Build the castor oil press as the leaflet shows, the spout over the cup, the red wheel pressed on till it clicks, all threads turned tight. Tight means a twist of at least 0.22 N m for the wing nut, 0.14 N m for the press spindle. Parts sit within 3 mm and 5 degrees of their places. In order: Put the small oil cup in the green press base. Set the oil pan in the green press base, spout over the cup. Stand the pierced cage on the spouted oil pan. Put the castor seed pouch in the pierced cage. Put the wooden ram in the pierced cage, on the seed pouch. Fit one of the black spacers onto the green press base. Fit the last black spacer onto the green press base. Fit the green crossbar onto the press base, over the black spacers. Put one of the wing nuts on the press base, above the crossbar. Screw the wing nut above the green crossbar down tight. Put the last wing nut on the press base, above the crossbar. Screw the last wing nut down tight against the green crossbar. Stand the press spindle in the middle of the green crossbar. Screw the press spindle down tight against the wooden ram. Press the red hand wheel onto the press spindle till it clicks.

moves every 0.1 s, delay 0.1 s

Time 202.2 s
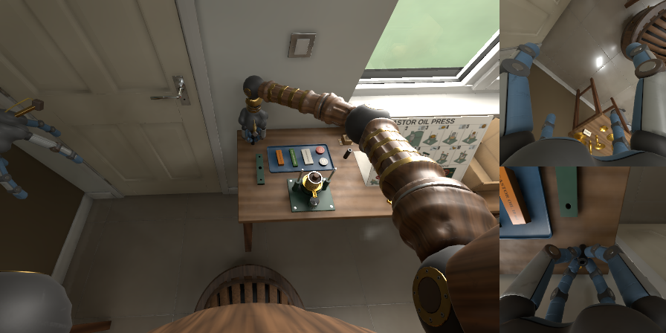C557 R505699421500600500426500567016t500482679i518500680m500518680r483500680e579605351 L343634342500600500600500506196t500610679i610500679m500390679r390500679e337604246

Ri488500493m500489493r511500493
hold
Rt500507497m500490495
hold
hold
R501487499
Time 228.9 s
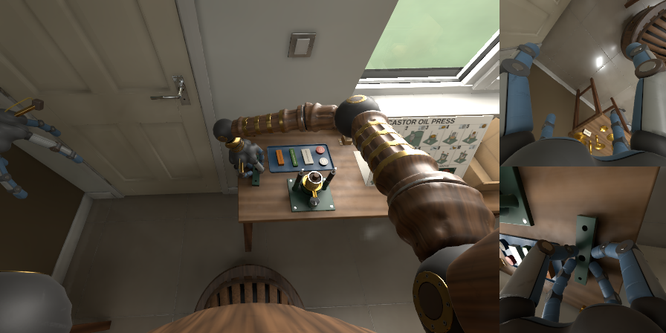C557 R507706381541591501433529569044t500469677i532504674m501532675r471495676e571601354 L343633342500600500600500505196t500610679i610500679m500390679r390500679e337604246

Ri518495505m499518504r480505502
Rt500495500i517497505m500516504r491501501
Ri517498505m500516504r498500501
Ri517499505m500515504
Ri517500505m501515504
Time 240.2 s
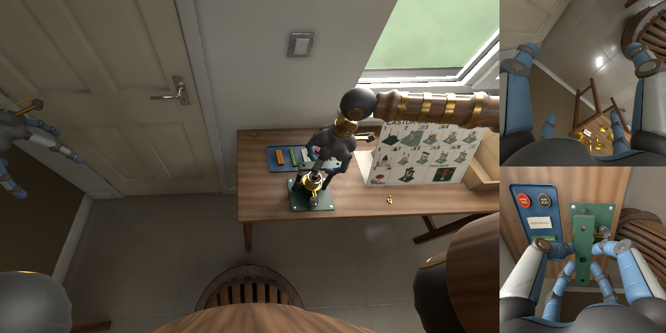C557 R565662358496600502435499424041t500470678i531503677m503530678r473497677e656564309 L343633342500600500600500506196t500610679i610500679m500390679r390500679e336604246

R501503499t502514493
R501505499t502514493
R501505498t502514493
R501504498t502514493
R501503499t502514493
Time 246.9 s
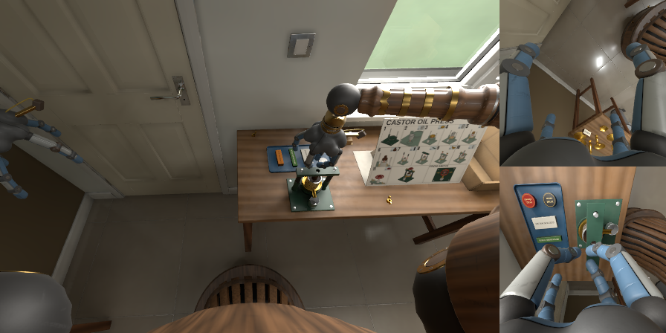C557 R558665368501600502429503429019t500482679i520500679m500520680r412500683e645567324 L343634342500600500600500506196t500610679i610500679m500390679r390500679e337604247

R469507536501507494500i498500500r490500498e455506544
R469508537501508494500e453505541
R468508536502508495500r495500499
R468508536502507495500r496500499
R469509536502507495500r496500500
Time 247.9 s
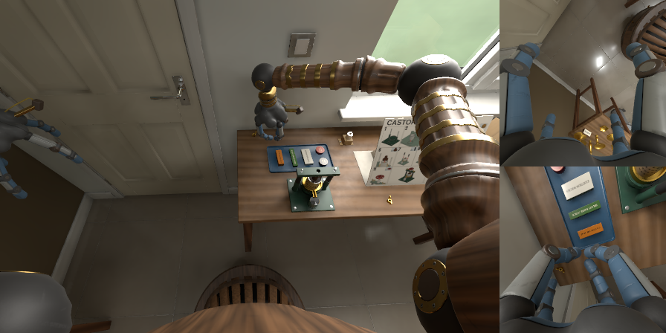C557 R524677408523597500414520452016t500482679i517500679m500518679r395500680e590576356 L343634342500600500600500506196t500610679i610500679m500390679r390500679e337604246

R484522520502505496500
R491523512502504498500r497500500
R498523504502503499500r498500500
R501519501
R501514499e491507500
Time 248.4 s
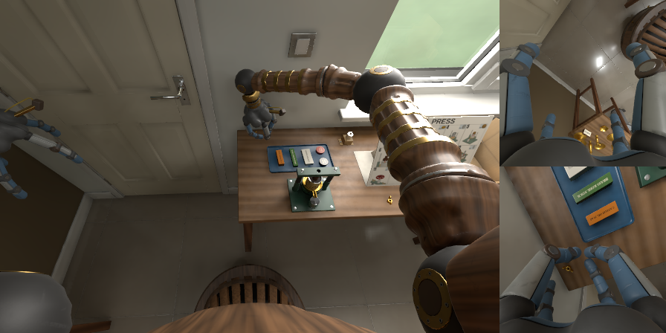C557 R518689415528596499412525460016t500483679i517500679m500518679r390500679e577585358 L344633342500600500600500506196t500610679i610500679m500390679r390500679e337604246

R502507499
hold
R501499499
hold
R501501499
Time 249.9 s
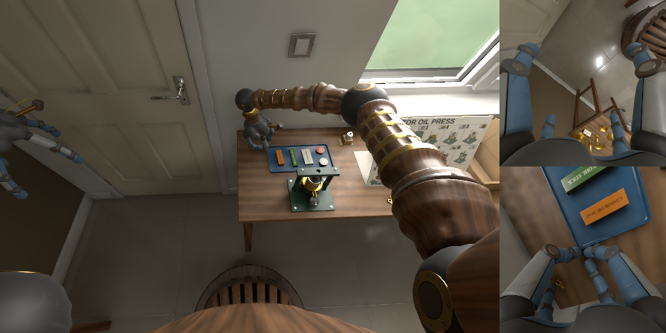C557 R517704412529596500412526459016t500483679i517500679m500518679r390500679e574592356 L343634342500600500600500506196t500610679i610500679m500390679r390500679e337604246

R500499488
R500499488
R500499488
R501499488
R500499488
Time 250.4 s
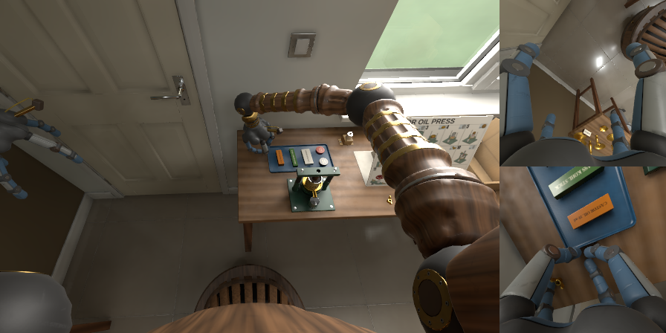C557 R517704406529596500412526459016t500483679i517500679m500518679r390500679e577592356 L343634342500600500600500505196t500610679i610500679m500390679r390500679e337604246

R500499488
R500500488
R500499489
R501497495
R501494501
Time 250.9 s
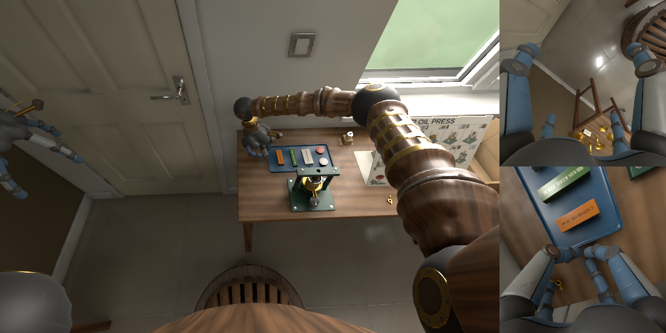C557 R516704401529596500412526459016t500483679i517500679m500518679r390500679e580592355 L343634342500600500600500506196t500610679i610500679m500390679r390500679e337604246

R501485502e498490503
R501477500e500485504
R501482500
R501493499
hold
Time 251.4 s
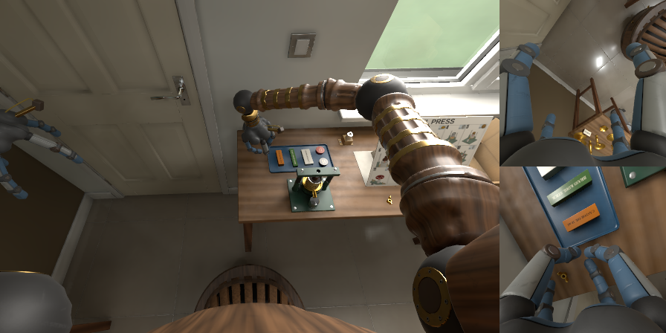C557 R517697402529596500412526459016t500483679i517500679m500518679r390500679e581587357 L343634342500600500600500506196t500610679i610500679m500390679r390500679e337604246

hold
R498489504499494503500t500489500i511500500m500511500r503500500
R495479509498487507500r509500500
R493477515498484508500r511500500
R492481519498484508500r511500499
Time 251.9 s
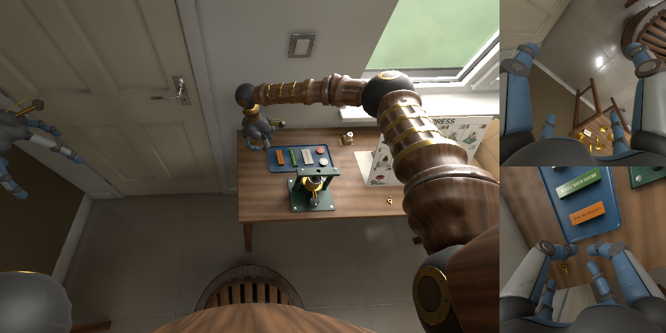C557 R514690406521598501418518445035t500472679i527500679m500527679r399500679e584584357 L343634342500600500600500506196t500610679i610500679m500390679r390500679e337604246

R490483521498484509500r510500499
R489486522498484509500r511500500e496496502
R488488523498484508500r512500500
R489492523499484508500r513500500
R492503517499487507500r512500500
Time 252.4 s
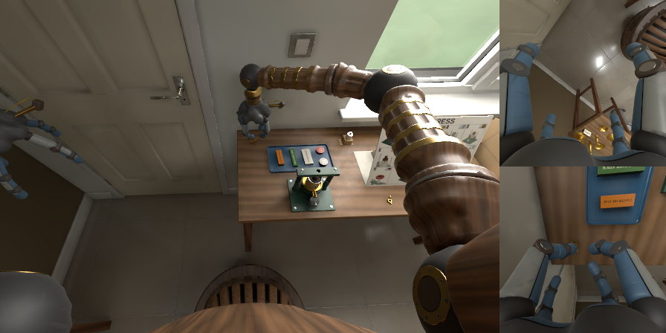C557 R507684419505600501437504422037t500472679i528500679m500528679r417500679e583583357 L343634342500600500600500505196t500610679i610500679m500390679r390500679e337604246

R495513511499490506500r512500500
R498516505r512500500
R501514500r512500500
R501507498r512500500
Rr512500500
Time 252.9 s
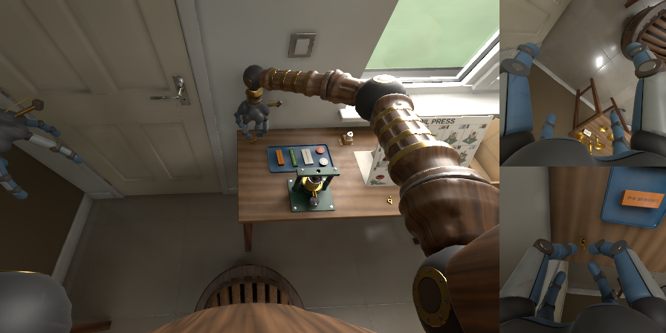C557 R505690422500600500445500417038t500472679i528500679m500528679r435500679e581588356 L343634342500600500600500506196t500610679i610500679m500390679r390500679e337604246

R501499499500499500500r512500500
Rr512500500
Rr512500500
Rr512500500
Rr512500500
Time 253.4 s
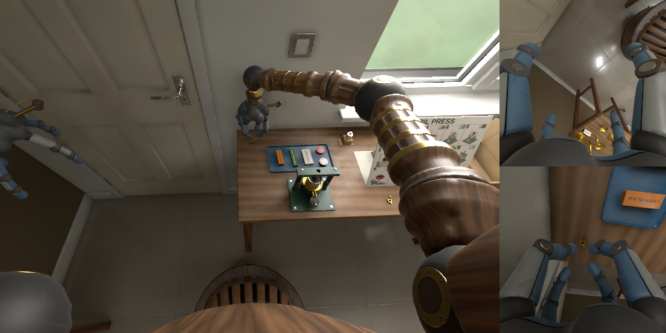C557 R505690422500600500445500416038t500472679i528500679m500528679r453500679e580588356 L343634342500600500600500506196t500610679i610500679m500390679r390500679e337604246

Rr512500500
Rr512500500
Rt500501500i499500499m500499499r502500499
Rt500505498i493500496m500493497r504500497
Rt500499500i501500500m500501500r506500500
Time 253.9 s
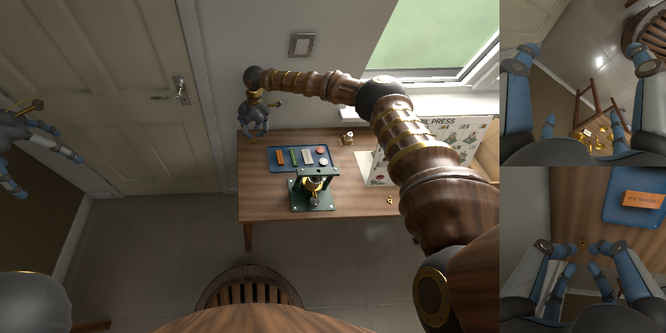C557 R505690422500600500445500416034t500473678i526500678m500527678r465500678e580588356 L343634342500600500600500506196t500610679i610500679m500390679r390500679e337604246

Rt500498501m500502501
R501502499i504500502
R501511498
R502520498501501501500e493511499
R502525499e492512498
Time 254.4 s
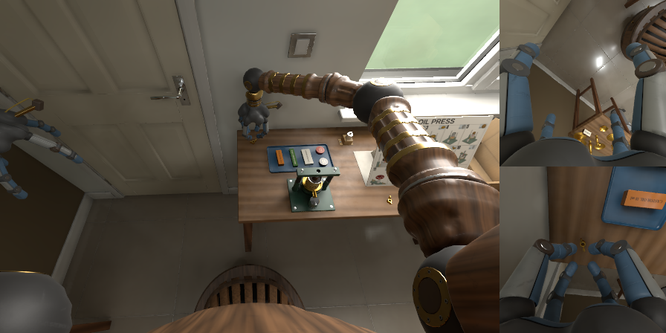C557 R505695422500600500445500417038t500471679i528500679m500528679r471500679e580591356 L343634342500600500600500506196t500610679i610500679m500390679r390500679e337604246

R501523499
R501521499
R501517499
R502513499
R501510498
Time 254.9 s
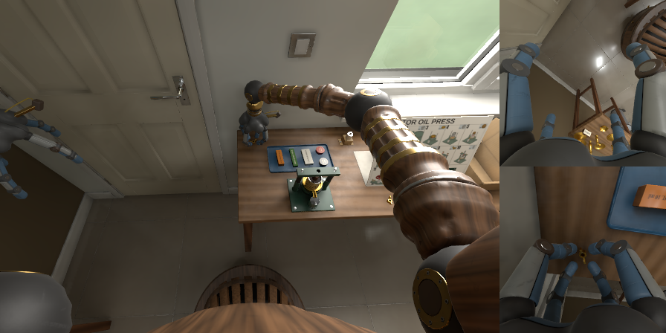C557 R505706422500600500445500417038t500471679i528500679m500528679r471500679e577597354 L343634342500600500600500506196t500610679i610500679m500390679r390500679e337604246

hold
hold
hold
Rt500504500i497500500m500497500r503500500
Rt500506500i495500500m500496500r505500500
Rt500506500i495500500m500495500r505500500
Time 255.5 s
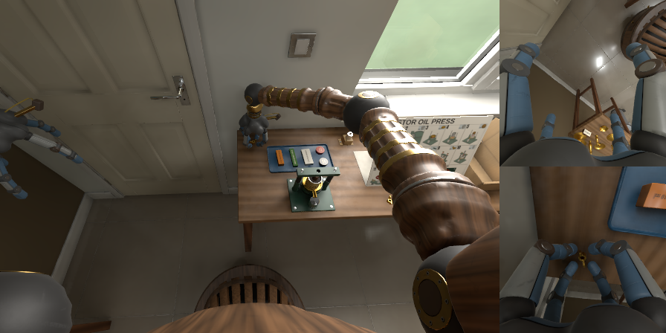C557 R505708422500600501444500417032t500475679i526500679m500526679r474500679e576598354 L343634342500600500600500506196t500610679i610500679m500390679r390500679e337604246

Rt500506500i495500500m500495500r505500500
Rt500506500i495500500m500495500r505500500
Rt500506500i494500500m500495500r505500500
Rt500506500i494500500m500495500r506500500
Rt500506500i494500500m500495500r506500500
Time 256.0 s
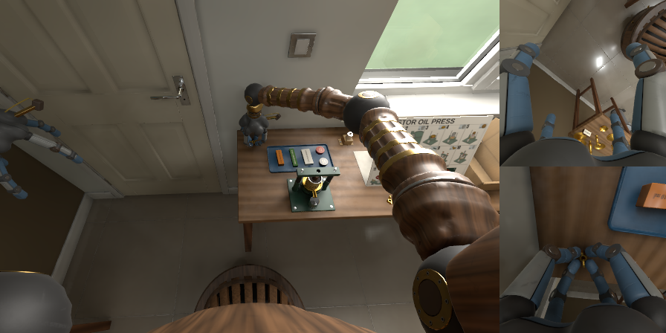C557 R505708422500600501445500417016t500484679i518500679m500519679r481500679e576598354 L343634342500600500600500506196t500610679i610500679m500390679r390500679e337604246

Rt500506500i494500500m500495500r506500500
Rt500501499i498500499m500499499r506500499
Rt500504497i495500497m500494497r505500497
Rt500509494i488500493m500488493r511500493
Rt500513493i482500490m500483490r515500490
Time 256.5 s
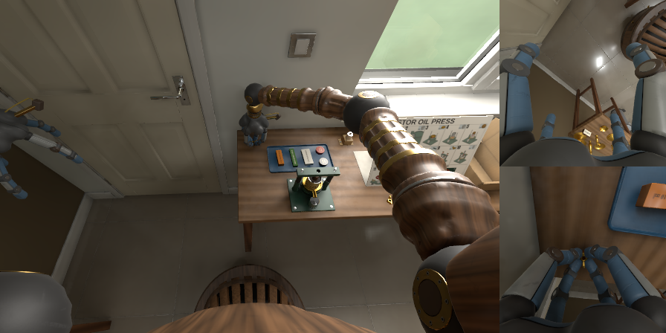C557 R505708422500600501445500417012t500487679i516500679m500518679r485500679e576598354 L343634342500600500600500506196t500610679i610500679m500390679r390500679e337604246

Ri482500490m500482490r516500490
Ri482499490
hold
hold
R501487499
R502475498
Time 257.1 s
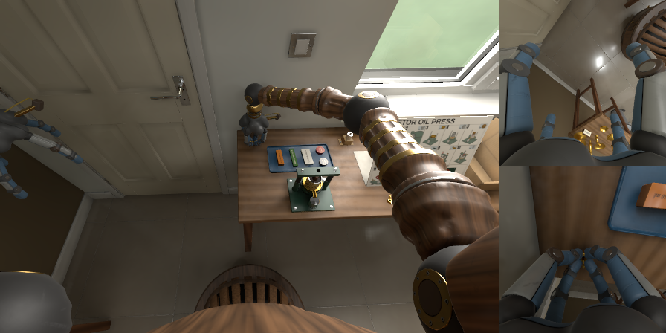C557 R505707422500600500445500417010t500487679i515501679m500517679r486500678e577597354 L343634342500600500600500506196t500610679i610500679m500390679r390500679e337604246

R508467490500499500500e518480503
R516466478e531478500
R522466469499498500500r515502491e539479496
R526468464499498500500e543481492
R527469462499498500500e543482489
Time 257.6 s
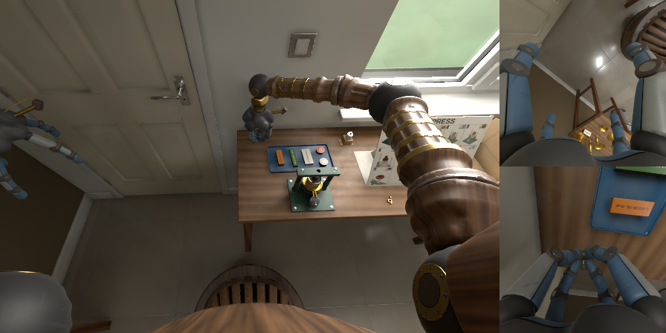C557 R512690412500600501446501416010t500488679i515501679m500517679r486500678e597585353 L343634342500600500600500506196t500610679i610500679m500390679r390500679e337604246

R527471461e541483487
R528472460499498500500e538483486
R528473460e537484484
R528473460498498500500e537482482
R529473460498498500500e534483481
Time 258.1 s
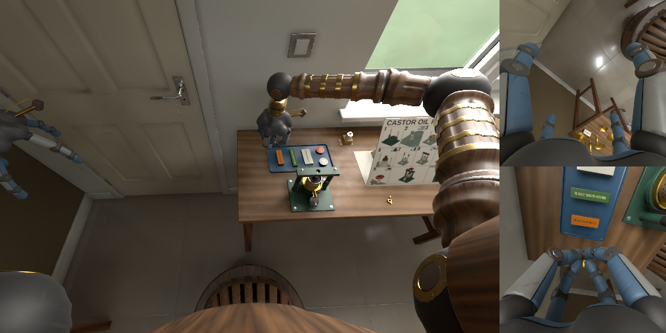C557 R527674391499600502449501414010t500488679i515501679m500517679r486500678e620575344 L343634342500600500600500506196t500610679i610500679m500390679r390500679e337604246

R529473459e534481479
R528474459499498500500
R528476460
R527477462499498500500
R525481465e524484478
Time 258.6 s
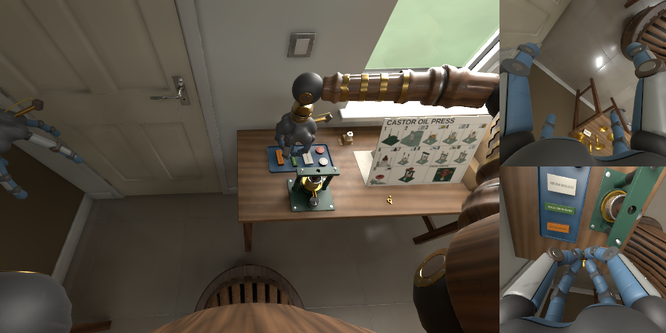C557 R542660370499600502452501412010t500488679i515501679m500517679r486500678e639565330 L343634342500600500600500506196t500610679i610500679m500390679r390500679e337604246

R522488469498499500500
R516500478
R509510487
R504514494
R502512499i482498489
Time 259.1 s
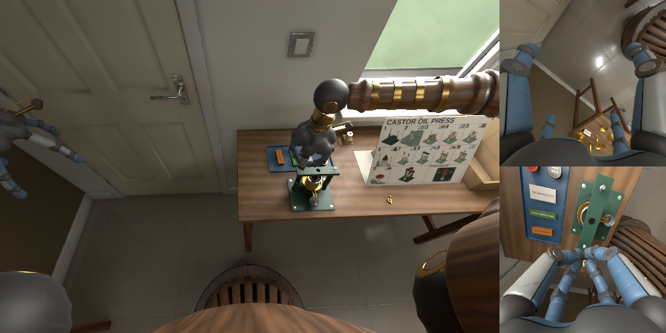C557 R550659358499600500453500412010t500488679i515501679m500517679r486500678e645564323 L343633342500600500600500506196t500610679i610500679m500390679r390500679e337604247

R501507500
hold
hold
hold
R501502499500499499500
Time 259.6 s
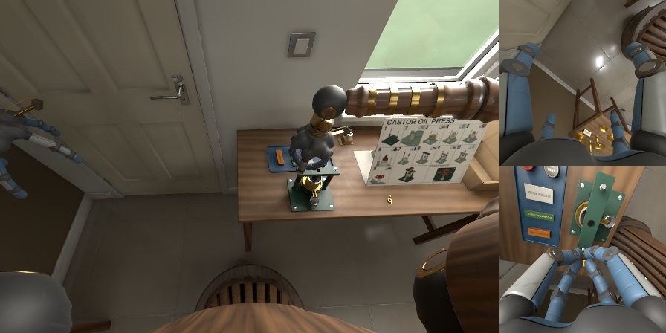C557 R550662358499600500453500412010t500488679i515500679m500517679r486500678e645565323 L343633342500600500600500506196t500610679i610500679m500390679r390500679e337604247

R501505499500498499500
R501506499
R501507499
R501506499501500500500
R501505499
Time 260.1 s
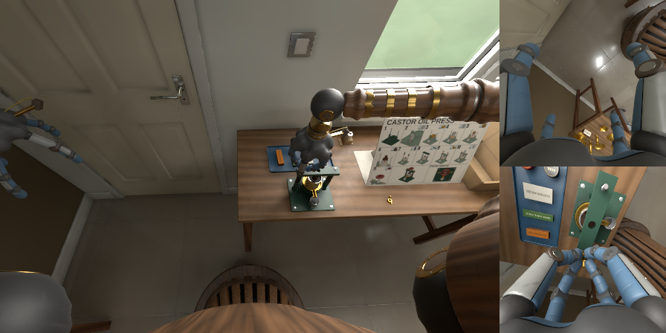C557 R550665358500600500455500411010t500488679i515500679m500517679r486500678e645567324 L343633342500600500600500505196t500610679i610500679m500390679r390500679e337604247

hold
R501500499
hold
hold
R501502499
R501503499500501500500
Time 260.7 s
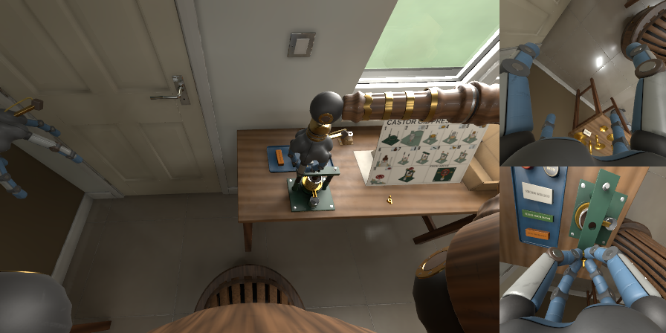C557 R550666358500600501455501411010t500488679i515500679m500517679r486500678e645568324 L343633342500600500600500506196t500610679i610500679m500390679r390500679e337604247

R501502499500507500500t501511494m499482490r515502492
R501500499500514500500
R501500499500517500500
R502500499500517500500e501504499
R502500498500517500500
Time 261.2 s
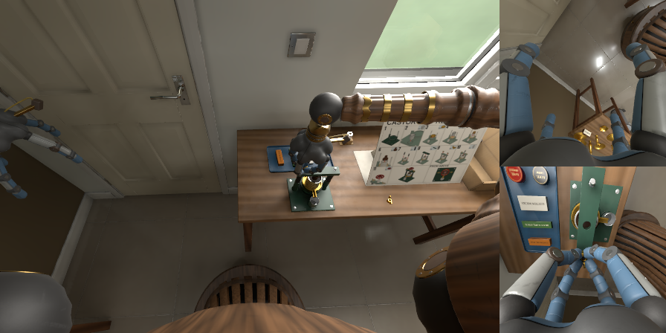C557 R550667358501600500435501424010t500487679i515499679m501517679r485501679e645570324 L343633342500600500600500505196t500610679i610500679m500390679r390500679e337604247

R502500498500517500500
R502500499500517500500t501512494i483501490m498482490r515500491
R501500499500516500500
R501500499500510500500
hold
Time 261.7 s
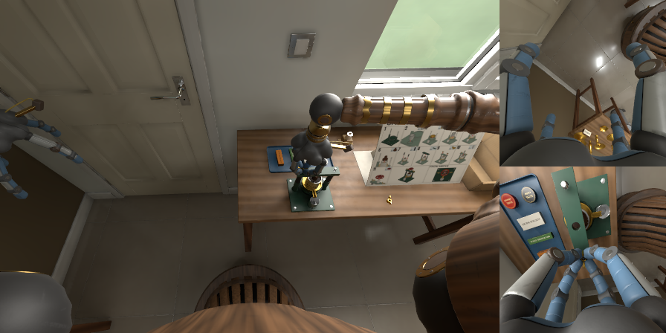C557 R550667358501600500416501445010t500488679i515500679m501517679r485501679e645574323 L343634342500600500600500506196t500610679i610500679m500390679r390500679e337604247

R501500499
hold
Rt501509495i487500493m498486493r511500494
Rt500503498i495500498m499495498r504500498
Rt500499500i501500500m500501500r499500500
Rt500499500i501500500r499500500
Rt500498500i502500500m500502500r498500500
Rt500498499i502500499m500502499r498500499
Rt500493499i505500499m500505499r494500499
Rt500488500i510500500m500510500r490500500
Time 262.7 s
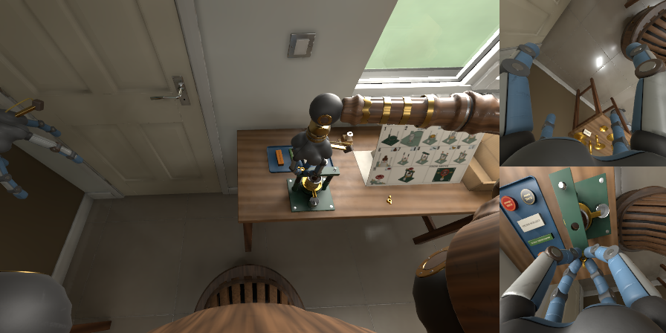C557 R550667358501600500416501445017t500484679i518500679m501520679r482501679e645574323 L343634342500600500600500506196t500610679i610500679m500390679r390500679e337604246

Rt500485500i515500500m500515500r485500500
Rt500484500i518500501m500517501r483499501
Rt500488499i513500500m499513500
Rt500493500m499506500
Rm500501500r497500500
